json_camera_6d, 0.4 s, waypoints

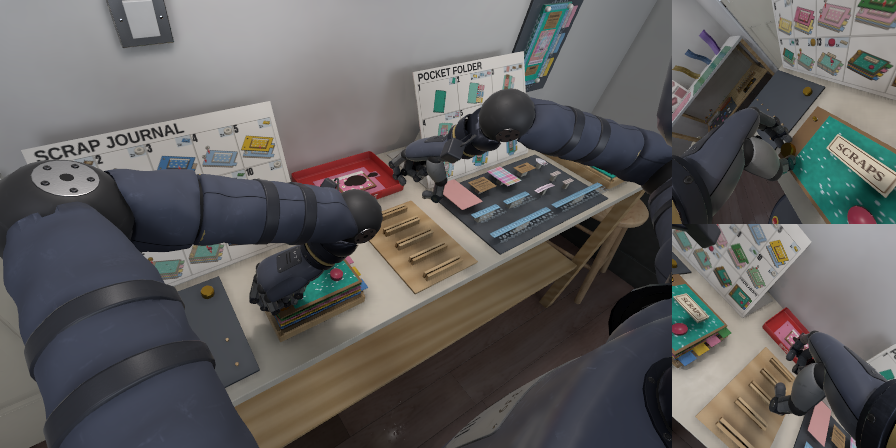R 149 -61 692, -5 72 69, -71 -51 48, 24, tips 17 20 106, 17 74 108, 7 44 74, -10 40 66, -22 39 60. L -91 128 610, -6 72 69, 98 -8 17, 18, tips 15 -29 124, 23 -63 125, 6 -63 124, -10 -40 63, -21 -39 57. Base. Camera 598, 6 -72 -69
{"right": {"position": [0.149, -0.061, 0.692], "rotation": [-0.703, 0.463, -0.539, -0.709, -0.513, 0.484], "gripper": 0.024, "thumb": [0.017, 0.020, 0.106], "index": [0.017, 0.074, 0.108], "middle": [0.007, 0.044, 0.074], "ring": [-0.010, 0.040, 0.066], "little": [-0.022, 0.039, 0.060]}, "left": {"position": [-0.091, 0.128, 0.610], "rotation": [-0.175, -0.689, 0.703, 0.983, -0.080, 0.167], "gripper": 0.018, "thumb": [0.015, -0.029, 0.124], "index": [0.023, -0.063, 0.125], "middle": [0.006, -0.063, 0.124], "ring": [-0.010, -0.040, 0.063], "little": [-0.021, -0.039, 0.057]}, "base": [0.000, 0.000, 0.000]}

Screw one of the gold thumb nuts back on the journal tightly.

{"right": {"position": [0.149, -0.061, 0.692], "rotation": [-0.703, 0.464, -0.539, -0.709, -0.513, 0.484], "gripper": 0.024, "thumb": [0.017, 0.020, 0.106], "index": [0.017, 0.074, 0.107], "middle": [0.007, 0.044, 0.074], "ring": [-0.010, 0.040, 0.066], "little": [-0.021, 0.039, 0.060]}, "left": {"position": [-0.092, 0.128, 0.610], "rotation": [0.539, -0.560, 0.629, 0.841, 0.405, -0.360], "gripper": 0.003, "thumb": [0.016, -0.042, 0.120], "index": [0.023, -0.059, 0.124], "middle": [0.006, -0.057, 0.122], "ring": [-0.010, -0.040, 0.059], "little": [-0.021, -0.040, 0.053]}, "base": [0.000, 0.000, 0.000]}
